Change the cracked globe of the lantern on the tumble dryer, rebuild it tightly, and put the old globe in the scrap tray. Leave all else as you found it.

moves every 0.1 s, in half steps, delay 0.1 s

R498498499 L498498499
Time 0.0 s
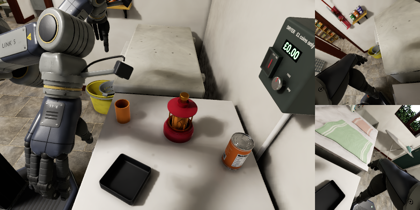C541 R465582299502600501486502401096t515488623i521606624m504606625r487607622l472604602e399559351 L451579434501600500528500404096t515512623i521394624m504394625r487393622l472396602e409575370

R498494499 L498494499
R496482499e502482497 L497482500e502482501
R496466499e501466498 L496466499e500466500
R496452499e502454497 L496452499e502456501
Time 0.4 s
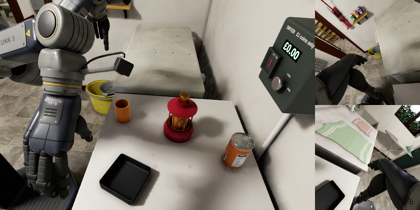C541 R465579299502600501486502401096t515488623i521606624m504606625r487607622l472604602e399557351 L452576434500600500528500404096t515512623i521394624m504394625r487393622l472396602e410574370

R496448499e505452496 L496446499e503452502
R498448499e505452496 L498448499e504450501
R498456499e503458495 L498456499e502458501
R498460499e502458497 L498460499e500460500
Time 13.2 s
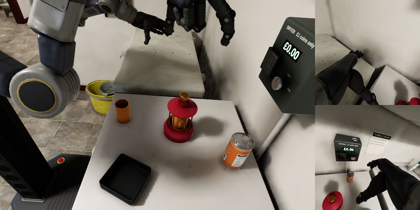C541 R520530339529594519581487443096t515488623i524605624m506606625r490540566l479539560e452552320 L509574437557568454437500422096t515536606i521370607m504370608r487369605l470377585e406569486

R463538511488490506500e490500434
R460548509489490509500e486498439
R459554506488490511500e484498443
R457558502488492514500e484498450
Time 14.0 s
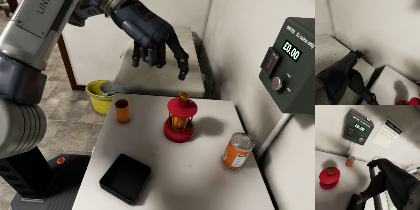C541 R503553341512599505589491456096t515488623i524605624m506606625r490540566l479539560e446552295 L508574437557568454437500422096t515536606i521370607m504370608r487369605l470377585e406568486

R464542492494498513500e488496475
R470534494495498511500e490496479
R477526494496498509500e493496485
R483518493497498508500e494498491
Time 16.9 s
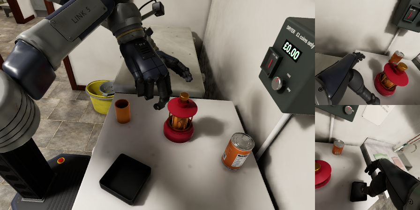C541 R501571339500600500566500425036t516522624i523573625m506573624r490540565l479539558e448542293 L523605398516565426402499479096t515525615i521380616m504380617r487380613l472383593e431557481

Rr500500501l500500501 L513530460500520500500e578424472
Rr500500501 L511528464500518500500
Ri500501500m500501500 L515528464500516497500e605380419
L523528460500518497500e595412388
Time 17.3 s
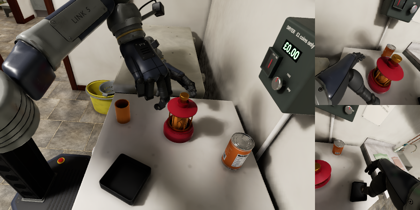C541 R501571339500600499566500425043t515517624i524576625m507576625r490540566l478539560e448542293 L525611390506565424400499491096t515525615i521380616m504380617r487380613l472383593e444542476

L523532450498524499500e567462383
L518530454498522499500e538502407
L507524466500516500500e521524439
L501514484500508500500e507518469
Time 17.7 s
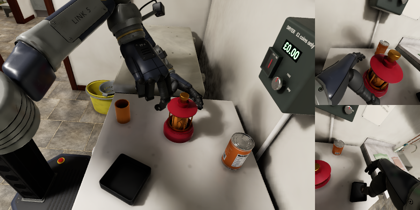C541 R501571338500600500566500425044t515517624i524576625m507576625r490540566l478539560e448542293 L530618380494564424400500508096t515525615i521380616m504380617r487380613l472383593e460533451

Le502506487
L496500502500500500500
hold
hold
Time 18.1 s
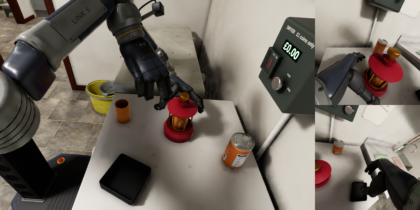C541 R501571339500600500566500425044t515517624i524576625m507576625r490540566l478539560e448542293 L530619380493564424400500510096t515525615i521380616m504380617r487380613l472383593e460534450

hold
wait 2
L496498502
hold
hold
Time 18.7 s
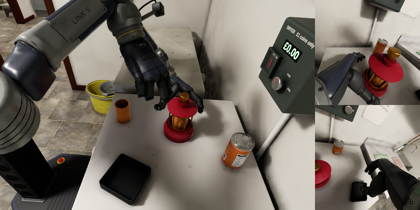C541 R501571338500600500566500425044t515517624i524576625m507576625r490540566l478539560e448542293 L530619380493564424400500509096t515525615i521380616m504380617r487380613l472383593e460534450

hold
L494512488e499524494
L493528475e494538488
L491538467e494552481
L491538464t500498502i500507504m500504503r500503502l500504504e492554477
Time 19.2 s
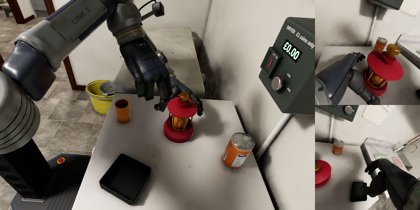C541 R501571338500600500566500425044t515517624i524576625m507576625r490540566l478539560e448542293 L529623377493564424400500510096t515525615i521380616m504380617r487380613l472383593e459540449

L492536470t500489507i500514509m500512508r500510507l500511509e492550477
L494526477t500488507i500514508r500510507l500511509e490536479
L495514487i500512506m500513505r500510507l500510507e496522485
L496504495t500491503i500511503m500513502r500511503l500506504e500508490
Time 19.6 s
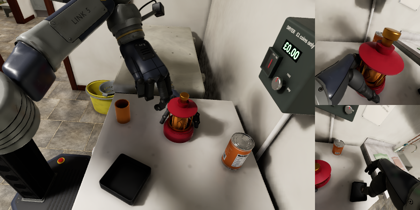C541 R501571338500600500566500425044t515517624i524576625m507576625r490540566l478539560e448542293 L528630371493564424400500510096t515518621i521391623m504389623r487387618l472392600e457548446

Lt500486504i500503501m500502500r500507502l500503502e500504493
Lt500472506i499508502m500504501
Lt500457506i499514503m500508501r500505501
L497500498i499517503m500511501
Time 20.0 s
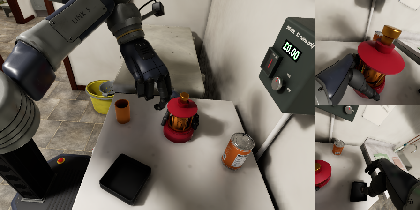C541 R501571339500600500566500425044t515517624i524576625m507576625r490540566l478539560e448542293 L528630371493564424400500510096t516515622i521395624m504392624r487394621l472398603e457548445

Lt498459504m500512501r501507502
Lt498460504r501508502
Lt497461504i499517504m501513502
Li499518504
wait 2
R498504510e505488503 L486502495t496462504
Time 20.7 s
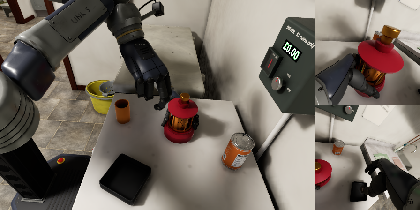C541 R501571339500600500566500425044t515517624i524576625m507576625r490540566l478539560e448542293 L528630370493564424400500509096t517513623i521395624m504391624r487393621l472398603e457548445

R498512523e510478510 L471502492
R500518539e516470519 L451502486
R498524552e522466532 L437502485t495463504m501514502
R499528565e523464540 L428502481
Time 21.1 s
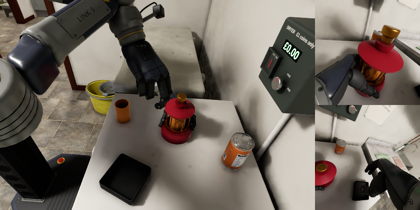C541 R501574343500600500566500425044t515517624i524576625m506576625r490540566l478539560e450538295 L524630369493564424400500509096t517512623i521394624m504390624r487393621l472398603e455549450

R499530568501500498500e522472549 L425504482
R501528562e518488551 L429504482t494463504r502509502
R501524552e513502548 L438502484
R500520539 L450502485
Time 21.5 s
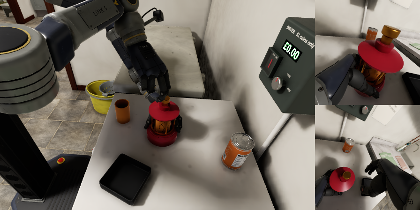C541 R502581359500600500566500425044t515517624i524576625m506576625r490540566l478539560e456533307 L508630366493564423400500509096t517513623i522394624m504390624r487393621l472398603e443562462

R499514526 L463502486
R499506512 L479502492
Lt493463504
hold
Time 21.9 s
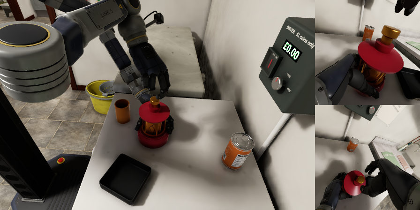C541 R502583364500600500566500425044t515517624i524576625m506576625r490540566l478539560e456534311 L503630364493564424400500509096t516513623i522395624m504390624r488393621l472398603e439566464

hold
R500510497
R502524497
R502532497
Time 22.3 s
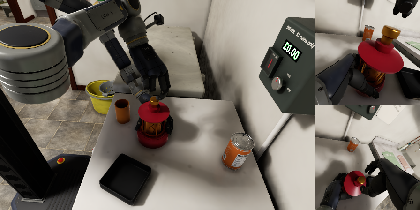C541 R503586363500600500566500425044t515517624i524576625m506576625r490540566l478539560e456536311 L503630364493564423400500509096t516513623i522395624m504390624r488393621l472398603e439566464

R500532497t500504500i500496500m500496500
R498530499t500512500i500488500m500488500 Lt493464504m502515502r502510502
R498524499t500512500
R498512499t500506499i500498499m500498499r500500499
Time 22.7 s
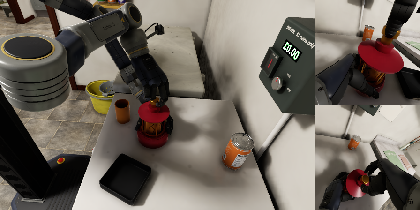C541 R503592363500600500566500425030t515524624i524569625m507569625r490540566l478539560e455539311 L503630364493564423400500509096t516513623i522395624m504390624r488393621l472398603e439566464

R497504498t501515496i499495498m499495497r500500497l501500498
Rt502525492i498491497m499491496
Rt503526491i498488497m499488496r500500497l501500497
Ri499488497r500500497
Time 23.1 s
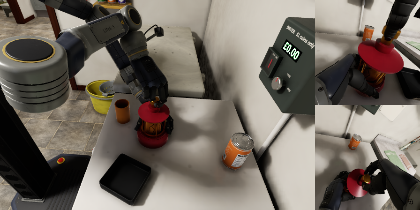C541 R503593363500600500566500425023t515529624i523566625m506566624r490540563l479539557e455540311 L503630364493564423400500509096t516513623i522395624m505390624r488393621l472398603e440566464

R500500497500498500500t503525491m500489496l501500497
R500500497500484500500r500500497e499492484
R500500497500468500500r500500497l500500498 Lt492465504m501515502r501511503
R500500497500448500500t502525491l500500498
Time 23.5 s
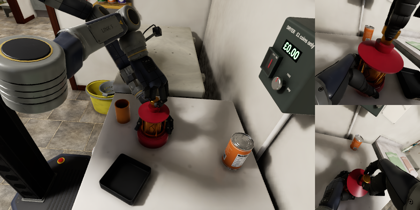C541 R503593363500600500575500433022t515529624i524566625m506566624r490540560l479539555e455538308 L503630364493564423400500509096t516513623i522395624m505390624r488393621l472398603e440566464

R500502497500430500500r500501497l500500498e484486435
R500502497500410500500
R500502497500396500500e463488406 Lt493466504r502510502
R500502497501396498500t502524492r499501499l500501499
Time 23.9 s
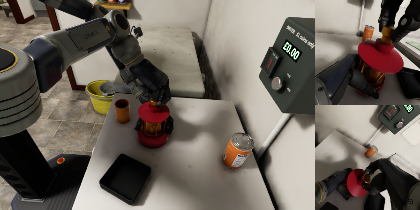C541 R503593363499600500598500480022t515529624i524565625m506566624r490541557l479539553e451536297 L503630364493564424400500509096t515513623i522395624m504390624r488393621l472398603e440566464

R500502497501402498500e465476432
R501500498501430498500
R500500500501468498500m500490497r500502499l500501499
R500502500
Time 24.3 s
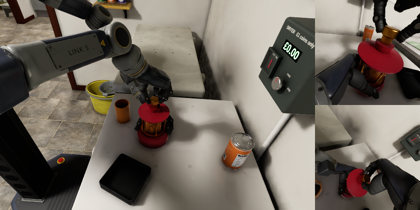C541 R503593363500600500592500538022t516528624i524565625m506566624r490541557l478540552e444532282 L503630364493564424400500509096t515513623i522395624m504391624r488393621l472398603e440566464

hold
Rt501523492i498490497m500491497l500501500
R500502500500482500500t501521493i498491497m500492497e501482498
R500502500499454502500t501520494i498492498
R500502500500438500500t501519494m500493498
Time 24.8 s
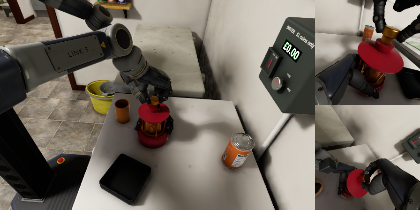C541 R503593363500600500590500544022t515528624i524565625m506566624r490543556l478542551e444531281 L503630364493564424400500509096t515513623i522395624m504391624r488393621l472398603e440566464

R498502499501432498500t500518495i499492498
R500502500501430498500m500494498
R500502500500430500500t500517495i499492498e504530512
R500502500500426500500e511540527
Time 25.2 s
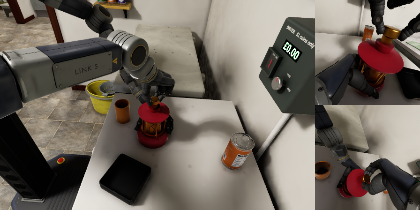C541 R503593363500600500559500581023t515528624i523566625m506566625r490543556l478542551e442533279 L503630364493564424400500509096t515513623i522395624m504391624r488393621l472398603e440566464

R499502502501418498500e519562550
R499502502501410498500
R499502502500400500500
R499502502498392499500 Lt493467504
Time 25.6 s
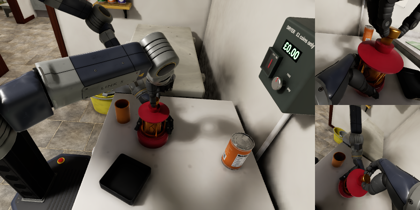C541 R503593363500600500504500600023t516528624i523566625m506566624r490543556l478542551e446542288 L503630364493564424400500509096t515513623i522395624m504391624r488393621l472398603e440566464

R497502500500396500500
R497502500500406500500e543460627
R497502500500418500500t499512497i499494499m500495499
R496502502500452500500t500504499i500498499m500498499
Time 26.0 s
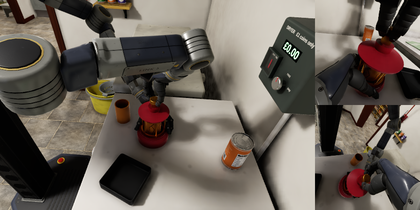C541 R503593363500600500435500576023t516528624i523566625m506566624r490543556l478542551e456537311 L503630364493564424400500509096t515513623i522395624m504391624r488393621l472398603e440566464

R496502502500490500500t500499500i500501500m500501500
R497502500498534499500t500498500i500502500m500502500
R497502498500568500500t499497500i500503500m500504500e484520401
R495500497502586501500i500503500
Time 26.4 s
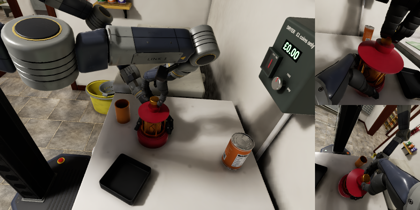C541 R503593363500600499433501574027t516526624i524568625m506567625r490543556l478542551e455537309 L503630364493564423400500509096t515513623i522395624m504391624r488393621l472398603e439566464

R497498498501600498500m500502500
R497496500501606498500t500499500i500501500r500499501l500499501e451520392
R497496500503602500500t500499500r500500503l500500503
R497496500503596500500t500498500m500501500r500499504l500499504e464490433 Lt494468504i498517503m501515502r501511503
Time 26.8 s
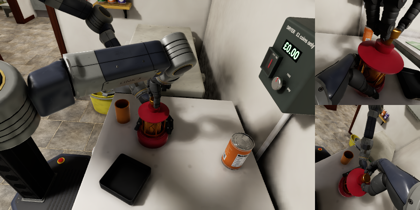C541 R503593363500600499500501600031t515524624i524570625m506570625r490542557l478541552e446540287 L503630364493564424400500509096t515513623i522395624m504391624r488394621l472398603e439566464

R497496500501586498500i500501500r500497504l501498506
R497498500500578500500r500498506
R497498500502574501500m500501501l501500502e495478487 Li498516503r501509502
R497498500502572501500l500500502
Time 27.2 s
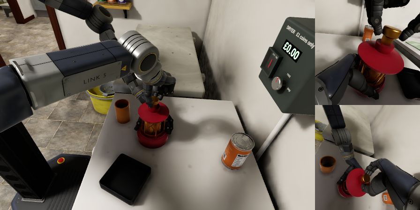C541 R503593363500600499553501585033t515522624i524571625m506571625r490540562l478539557e442536280 L503630364493564424400500509096t515514622i522396624m504392624r488394622l472398603e439566464

R497500500500570500500r500500502
R499500502500570500500
R499498502501580498500l501499501e523500533
R500498500501590498500r500500501
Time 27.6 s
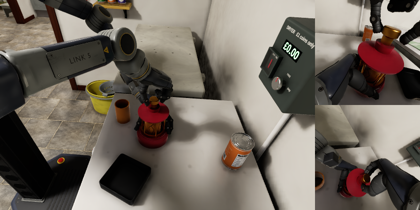C541 R503593363499600500588501547034t515522624i524571625m506572625r490540565l478539559e443533281 L503630364493564424400500509096t515514622i522396624m504392624r488394622l472398603e439566464

R500498500500598500500e538512571
R500498500500606500500
R497498500500610500500e540514601
R497500500500612500500m500499500
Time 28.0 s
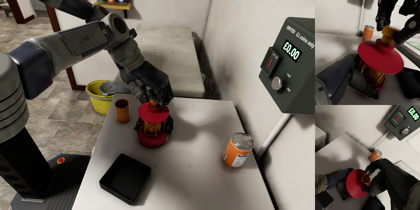C541 R503593363500600501597500478034t515522624i524571625m506572625r490540566l479539560e451536294 L503630364493564424400500509096t515514622i522396624m504392624r488394622l472398603e439566464

R496500499499584502500t500504501i500496501m500495500
R496502499499542502500e509504543
R497500498499514502500t500504500i500495500m500495500
R498498496499506502500t500501500i500498500m500499500
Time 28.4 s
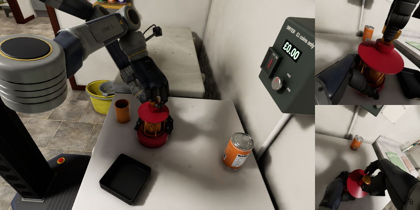C541 R503593363501600501568500426028t515525625i524568626m506568626r490540566l479539560e455538310 L503630364493564423400500509096t515514622i522396624m504392624r488394622l472398603e439566464

R498500496500474500500t500508498i499496499m500497499r500500499l500501499
R498500499500428500500t501516496i499493498m500494497r500500497l500500497e487486435
R497498498500398500500t501520494i499492497m500492496l501500497
R498498496500388500500m500492497r500500497l501500497e465484400
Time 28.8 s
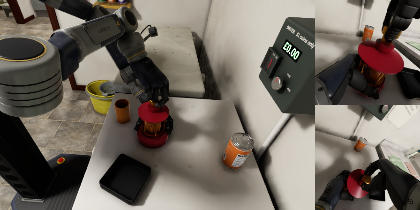C541 R503593364500600500583500444025t516526624i523565625m506566625r490540565l479539559e454537304 L503630364493564423400500509096t515514622i522396624m504392624r488394622l472398603e439566464

R498498496501392498500t500519495i499493498m500492497r500500497l501501497
R500498497501400498500e462482425
R500498497500406500500r500500497l500500498e470470442
R500498497500416500500r500500497l500500498 Lt495468505
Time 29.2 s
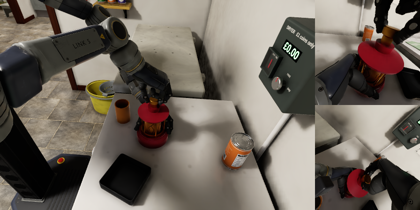C541 R503593364499600500598501519023t517527624i524564625m506566625r490540561l479540555e446533285 L503630364493564424400500509096t515514622i522396624m504392624r488394622l472398603e439566464

R502498497501426498500
R502498497501430498500t499518495i499492498m500491497r500501497l500501498
R502498497501430498500e495516497
R504498498501430498500
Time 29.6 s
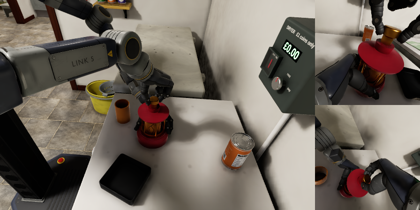C541 R502593363499600499572501570023t517527624i524565625m506566625r490540558l479540553e442531280 L503630364493564424400500509096t515514622i522396624m504392624r488394622l472398603e439566464

R503498500501428498500t498518495r499501499l500501499
R503496500501418498500e515562545
R503498500501406498500
R501500498502396501500t497518495r500502499
